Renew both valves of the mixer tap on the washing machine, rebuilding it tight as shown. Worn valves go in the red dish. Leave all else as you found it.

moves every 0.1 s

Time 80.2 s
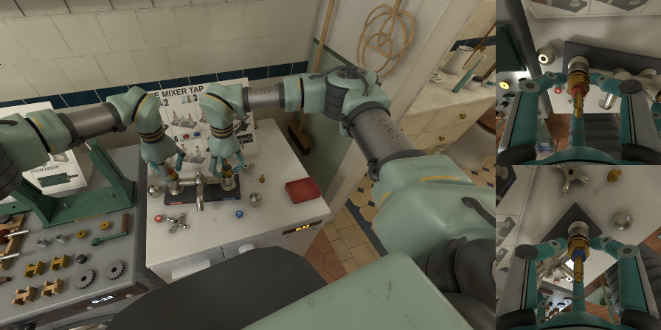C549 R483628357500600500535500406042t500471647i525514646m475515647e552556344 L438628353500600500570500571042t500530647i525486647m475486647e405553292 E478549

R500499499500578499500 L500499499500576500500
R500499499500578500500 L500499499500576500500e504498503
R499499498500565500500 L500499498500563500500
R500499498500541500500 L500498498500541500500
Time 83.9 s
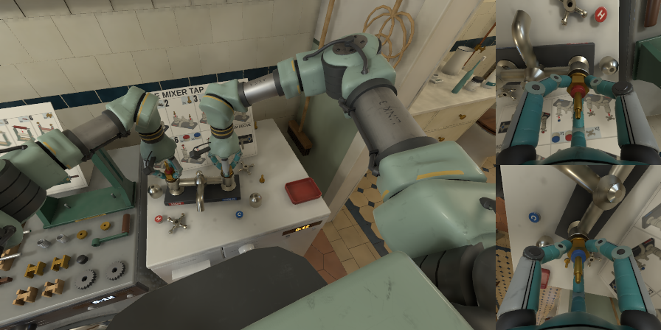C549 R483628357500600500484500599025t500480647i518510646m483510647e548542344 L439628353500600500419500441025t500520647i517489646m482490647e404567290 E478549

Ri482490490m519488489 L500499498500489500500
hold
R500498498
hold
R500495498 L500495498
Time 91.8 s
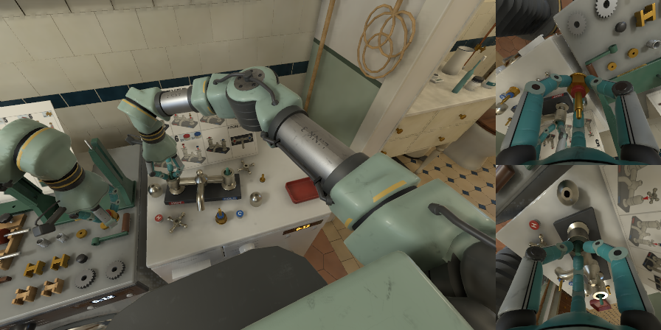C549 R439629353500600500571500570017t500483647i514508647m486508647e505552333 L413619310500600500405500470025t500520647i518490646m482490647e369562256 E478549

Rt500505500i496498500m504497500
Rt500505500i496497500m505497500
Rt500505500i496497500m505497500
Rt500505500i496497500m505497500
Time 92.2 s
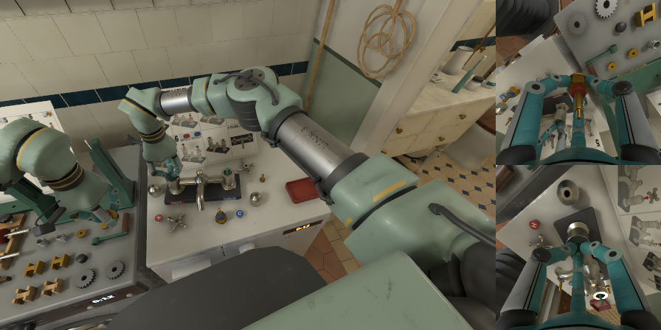C549 R439629353500600500571500571007t500488647i510506647m491505647e505552333 L413619310500600500405500470025t500520647i518490646m482490647e369562256 E478549

Rt500501500i495497500m501500500
R502499499t500505497i494497496m507496495
Rt500510494i488493492m513493491
hold
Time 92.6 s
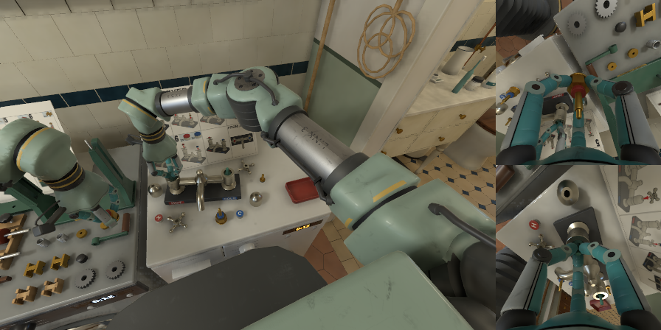C549 R439629353500600500571500571004t500490646i509505646m492504646e505552333 L413619310500600500405500470025t500520647i518490646m482490647e369562256 E478549

Ri489494493
hold
R502497498m512493493
R502494499
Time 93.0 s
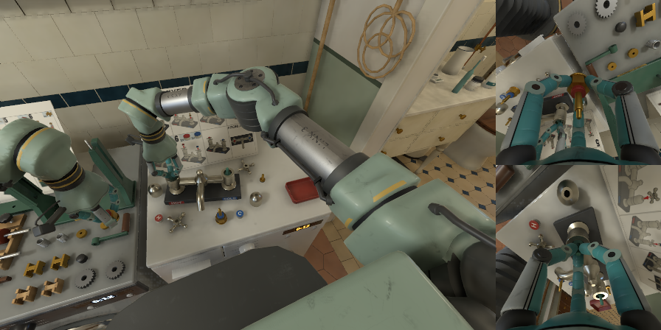C549 R439629353500600500571500571004t500490646i509505646m492504646e505552333 L413619310500600500405500470025t500520647i518490646m482490647e369562256 E478549

R502489499
R502482499
R504476498
R515469499
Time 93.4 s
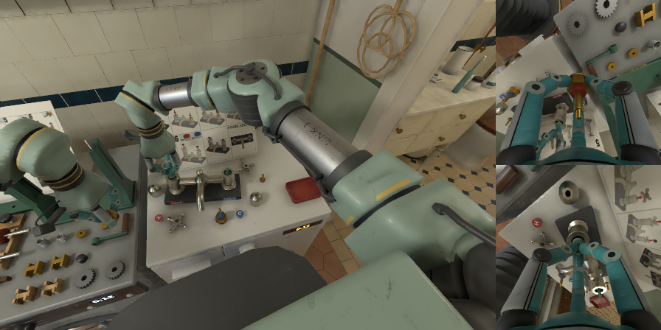C549 R439624353500600500571500571004t500490646i509505646m492504647e506549333 L413619310500600500405500470025t500520647i518490646m482490647e369562256 E478549

R530465500
R550470500
R564478501e561482522
R573489501e568491521
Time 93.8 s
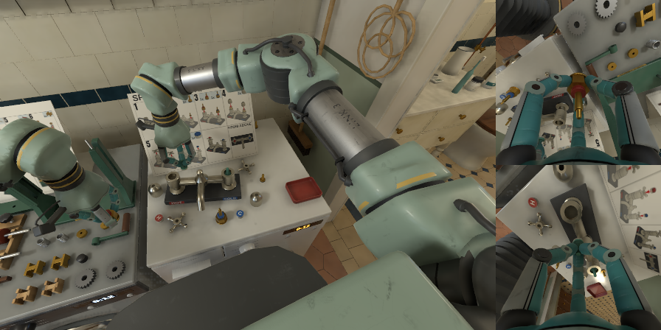C549 R454615353500600501571500571004t500490646i509505646m492504647e520541339 L413619310500600500405500470025t500520647i518490646m482490647e369562256 E478549

R575495501t500510494i487492491m514492491
R575501500t500512494i485491490m516491490
R575504500m516490489
R575507500t500508496i490494494m512493493
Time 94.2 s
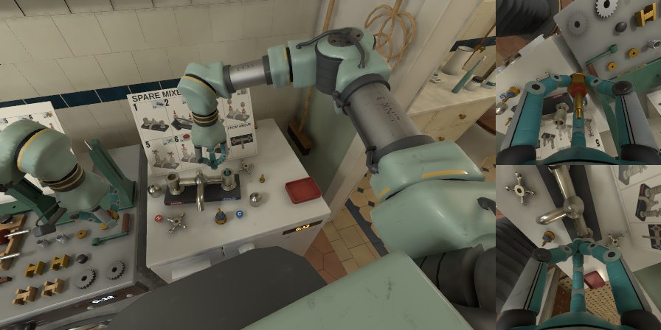C549 R478616354499600500571500571003t500490646i508505646m492504646e543540343 L413620310500600500405500470025t500520647i518490646m482490647e369562255 E478549

R575509500
R574511500
R574512500
R573514500
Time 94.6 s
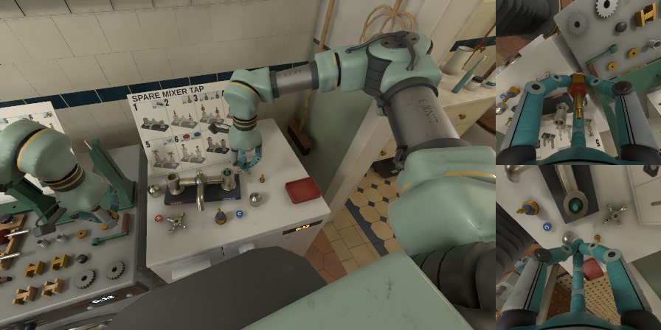C549 R501620354500600500571500570004t500490646i509505646m492504647e566541342 L413620310500600500405500470025t500520647i518490646m482490647e369562255 E478549

R573515500
R572517500
R572518500
R571520500
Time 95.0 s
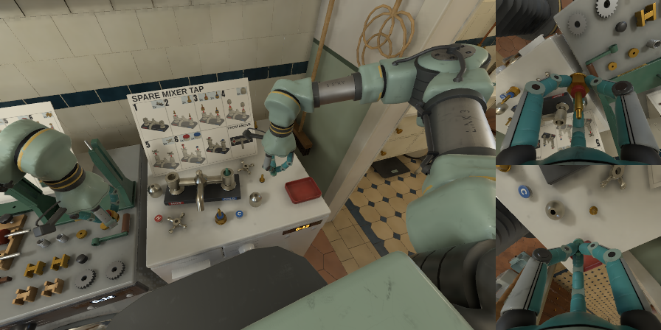C549 R524625355500600500571500571004t500490646i509505646m492504647e586544336 L413620310500600500405500470025t500520647i518490646m482490647e369562256 E478549

R570522501 Lt499484492i484511491m518513489
R569526500
R566529500
R556532500
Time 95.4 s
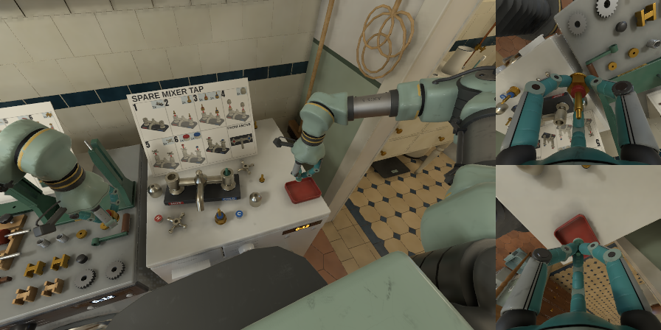C549 R546634355500600500571500570004t500490646i509505646m492504647e603548326 L413620311500600500405500470025t500520647i518490646m482490647e368562256 E478549

R543532500
R526523499500500499500
hold
hold
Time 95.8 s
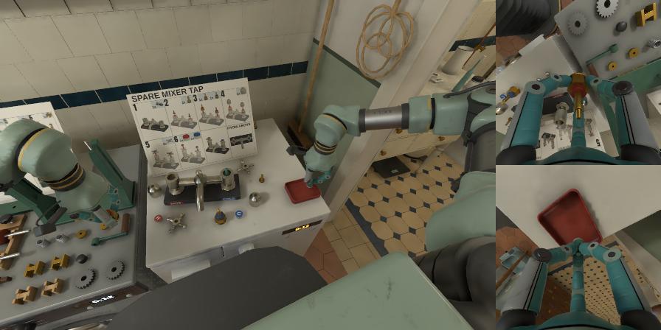C549 R555642356500600500571500571004t500490646i509505646m492504647e609552322 L413620311500600500405500470025t500520647i518490646m482490647e368562256 E478549

hold
hold
hold
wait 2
R498498499
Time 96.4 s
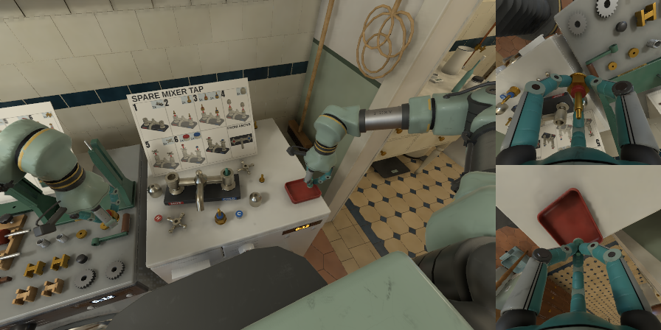C549 R555642356500600500571500570004t500490646i509505646m492504647e609552322 L413620311500600500405500470025t500520647i518490646m482490647e368562256 E478549

hold
hold
hold
hold
R500504499
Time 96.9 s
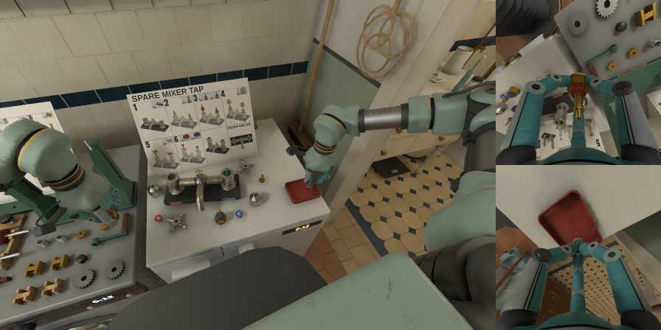C549 R554642356500600500571500570004t500490646i509505646m492504647e609552322 L413620311500600500405500470025t500520647i518490646m482490647e368562256 E478549

R500510499
R500515499
R500516499
R500513499
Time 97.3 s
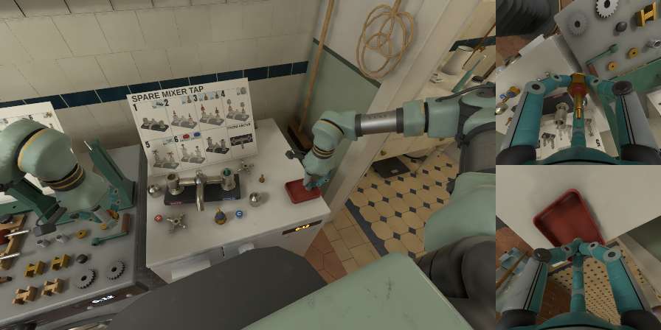C549 R554647356500600500571500570004t500490646i509505646m492504647e608554323 L413620311500600500405500470025t500520647i518490646m482490647e368562256 E478549

R500509499
hold
R500501498
hold
hold
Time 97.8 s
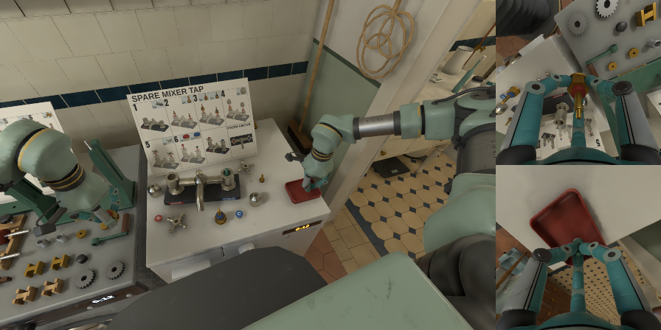C549 R554649356500600500571500571004t500490646i509505646m492504647e607555323 L413620311500600500405500470025t500520647i518490646m482490647e368562256 E478549

hold
R500499499t500507497i492495496m509495495
R500499499500499501500t500502499i497498499m503498499
R500499499500498501500t500499500i501500500m499500500
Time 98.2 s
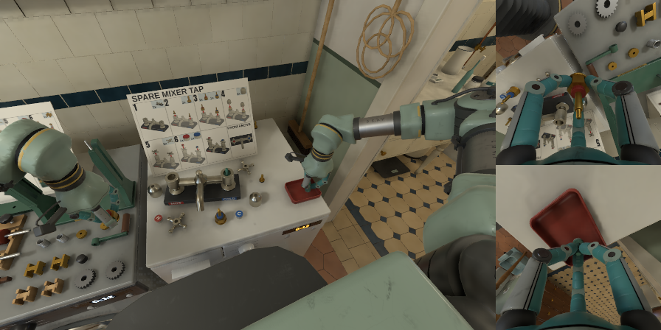C549 R554649356500600500571500571005t500489647i509505647m491505647e607555323 L413620311500600500405500470025t500520647i518490646m482490647e368562256 E478549

R500498499t500498500i502501500m498501500
R500495499t500497499i503502499m497502499
R500490499t500496500i503502500m497502500
R500483499t500492500i507504500m492505500
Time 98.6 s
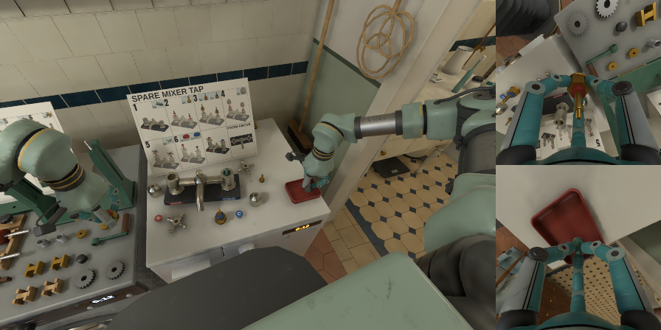C549 R555648356499600500570501572013t500485646i512507646m488506647e608555323 L413620311500600500405500470025t500520647i518490646m482490647e368562256 E478549

R497477499
R485470498
R470464499e482483514
R453463499i501501500
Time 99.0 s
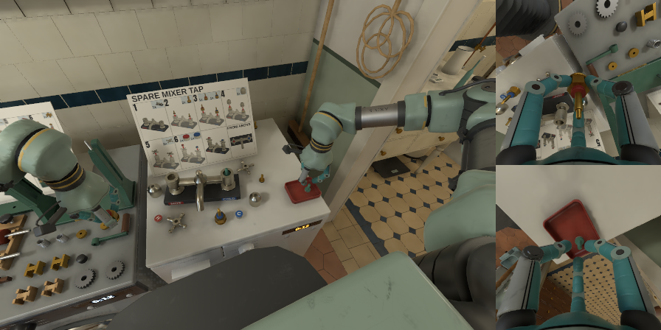C549 R549639356499600500570501572025t500479646i518510646m482510647e607552323 L413620311500600500405500470025t500520647i518490646m482490647e368562256 E478549

R441464500
R434469500
R431472500500501499500
R429474500
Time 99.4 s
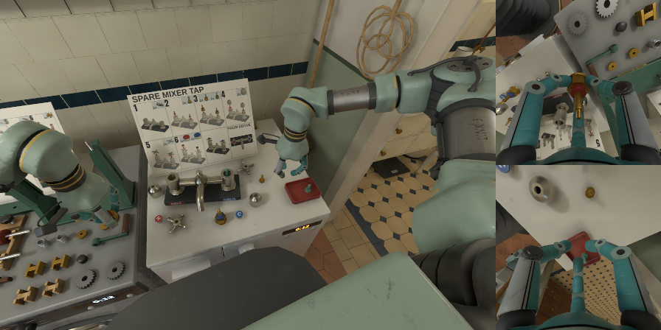C549 R529629356500600500570500571026t500479646i518510646m482510647e594547332 L413620311500600500405500470025t500520647i518490646m482490647e369563256 E478549

R429476500
R428478499
R428480499
R428483499
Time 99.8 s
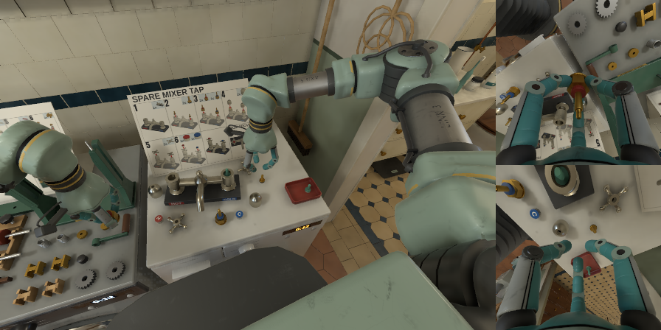C549 R506623357501600500570500571026t500479646i518510646m482510647e574544340 L413620310500600500405500470025t500520647i518490646m482490647e369563256 E478549

R429486500501501501500
R436493500
R448500499
R467503499
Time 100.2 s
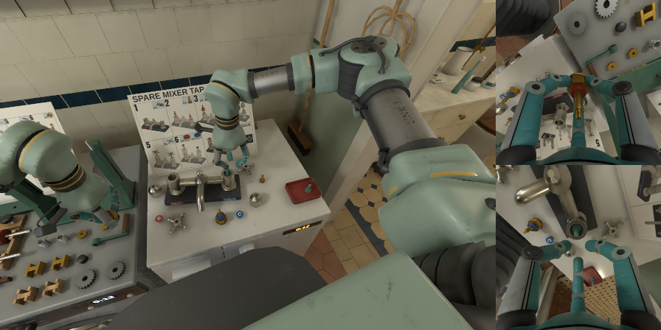C549 R486621357500600500571500570026t500479646i518510646m482510647e555543344 L413620310500600500405500470025t500520647i518490646m482490647e369563256 E478549

R484502499
hold
hold
hold
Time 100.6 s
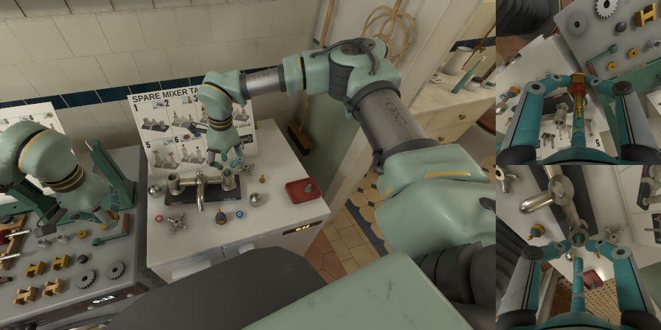C549 R483621357500600500571500570026t500479646i518510646m482510647e550544344 L413620310500600500405500470025t500520647i518490646m482490647e369563256 E478549

hold
hold
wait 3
R503499499
hold
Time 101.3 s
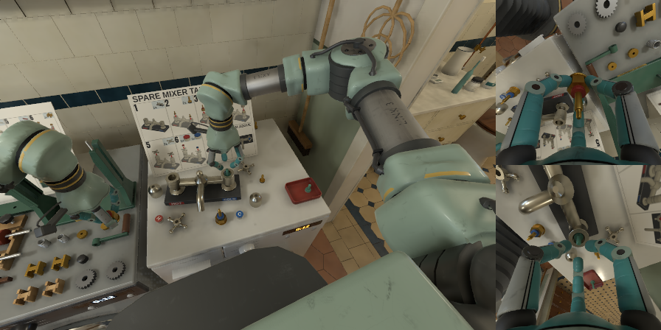C549 R483621357500600500571500570026t500479646i518510646m482510647e551544344 L413620310500600500405500470025t500520647i518490646m482490647e369563256 E478549

hold
hold
hold
R501510499t500505500i496498500m505498500
R501520499
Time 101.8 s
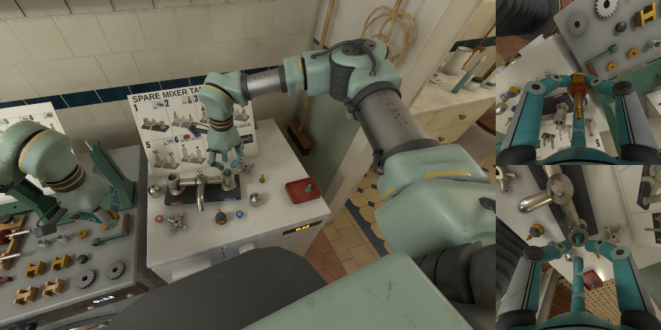C549 R484623357500600501571500570022t500482646i516510646m484509647e551544344 L413620310500600500405500470025t500520647i518490646m482490647e369563256 E478549

R501525499t500505500i496498500m505497500
R500520499t500505500i496497500m505497500
R500512499500500500500t500505500i496497500m505497500
Rt500505500i496497500m505497500
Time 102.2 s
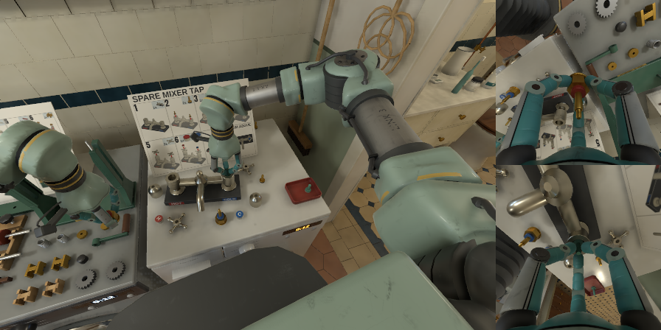C549 R483630357500600500571500570009t500488647i512507647m489506647e550549344 L413620310500600500405500470025t500520647i518490646m482490647e369563255 E478549

Rt500505500i496498500m505497500
R501499499t500505500i496498500m505497499
Rt500502498i497498498m504497497
Rt500507496i491495494m510494493
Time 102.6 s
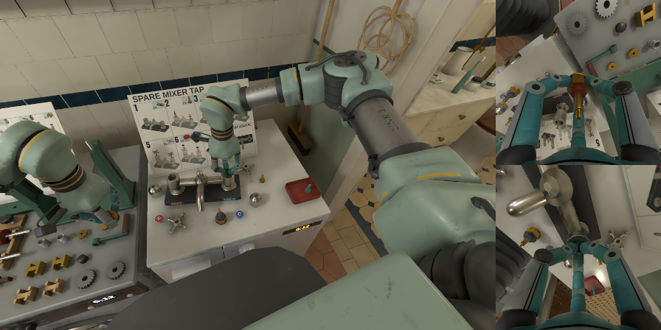C549 R483630357500600500571500570005t500490647i510506647m491505647e550549344 L413620310500600500405500470025t500520647i518490646m482490647e369563256 E478549

Rt500511493i485491490m516491489
R501498499t500513493i484491490m517491489
R501494499t500508496i489494494m512494493
R501488499m511493493
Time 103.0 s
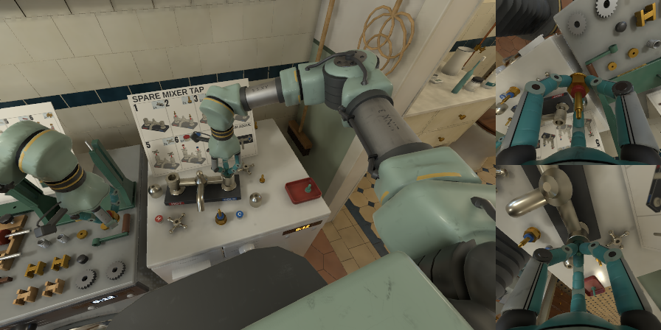C549 R483629357500600500571500570004t500490646i509505646m492505646e550549344 L413620310500600500405500470025t500520647i518490646m482490647e369563255 E478549

R501482499t500508496
R504477498
R519477497500502500500
R538480496500504500500
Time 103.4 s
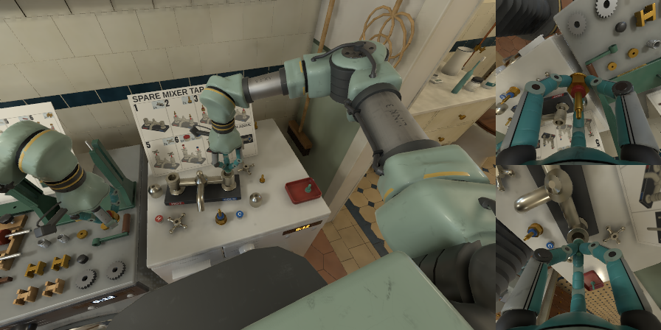C549 R485624357500600500571500570004t500490646i509505646m492505646e552545344 L413620310500600500405500470025t500520647i518490646m482490647e369563255 E478549

R557491495500506500500
R569501494499507500500
R574511493499507500500
R575517494499507500500
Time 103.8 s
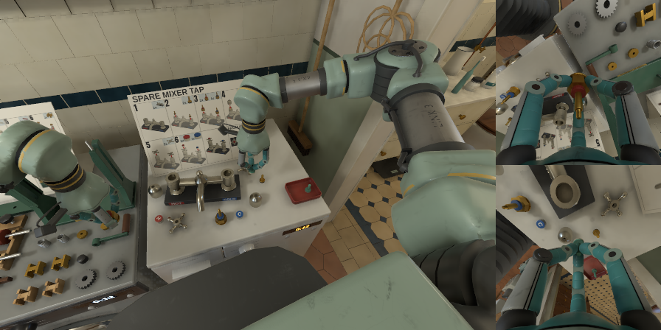C549 R507623355500600500577500564004t500490646i509505646m492505646e570544341 L413620310500600500405500470025t500520647i518490646m482490647e369563255 E478549

R573521493500506500500
R571524493500506500500
R570528493500506499500
R567531493500507499500
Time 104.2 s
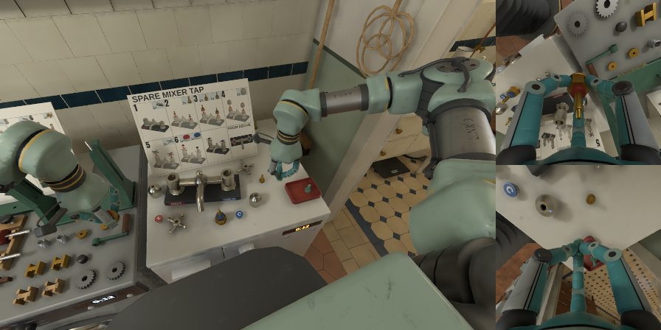C549 R527630354499600500580500560004t500490646i509505646m492505646e591548334 L413620310500600500405500470025t500520647i518490646m482490647e369563256 E478549

R557534494500506499500 Lt499483492i485510492
R544533495500505500500
R526524497500503500500
R513513498
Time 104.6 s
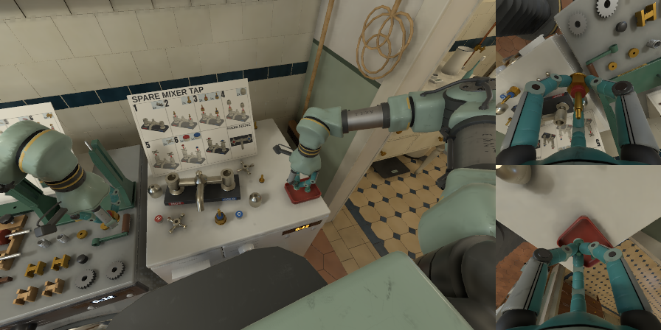C549 R543641353500600500584500555004t500490646i509505646m492505646e602554327 L413620311500600500405500470025t500520647i518490646m482490647e368563256 E478549

hold
hold
hold
hold
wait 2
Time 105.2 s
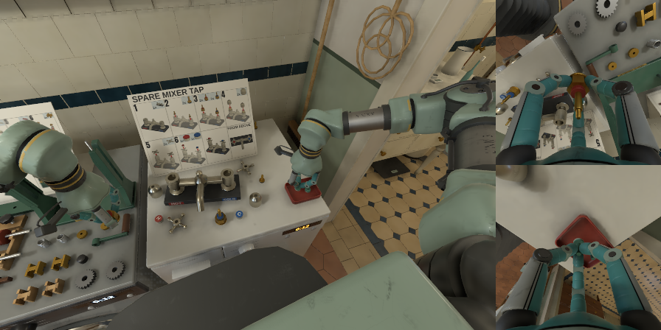C549 R544643353500600500584500554004t500490646i509505646m492505646e603554327 L413620311500600500405500470025t500520647i518490646m482490647e369563256 E478549

R498498499
hold
hold
hold
hold
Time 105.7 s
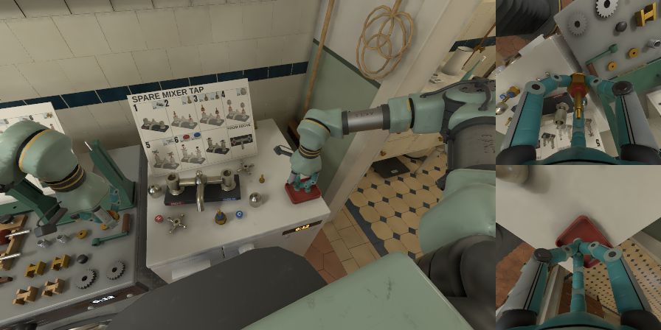C549 R543643353500600500584500554004t500490646i509505646m492505646e602554327 L413620311500600500405500470025t500520647i518490646m482490647e369563256 E478549

R500504498
R500510498
R500515498
R500515498
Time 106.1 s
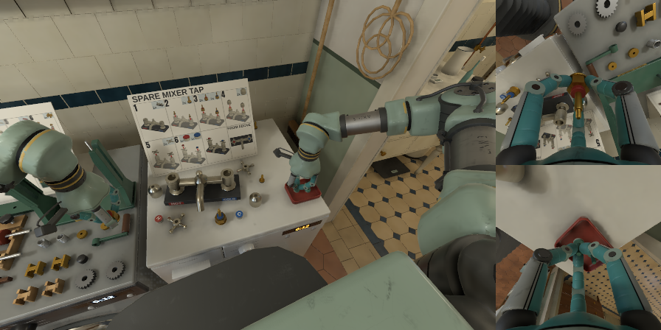C549 R543646353500600500584500554004t500490646i509505646m492505646e602555327 L413620311500600500405500470025t500520647i518490646m482490647e369563256 E478549

R500513498
R500509499
R500505499
hold
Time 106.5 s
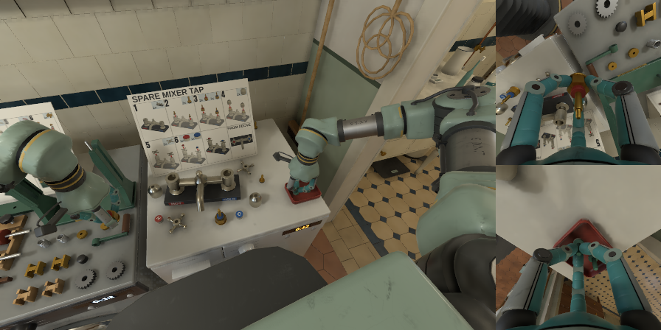C549 R543649353500600500584500554004t500490646i509505646m492505646e601557328 L413620310500600500405500470025t500520647i518490646m482490647e369563256 E478549

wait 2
Rt500507496i492495495m508495495
R499498498500499500500t500502499i497498499m503498499
R499498498500498500500t500499500i501500500m499500500
Rt500498500i502501500m498501500
R500495499t500497500i503502500m497502500
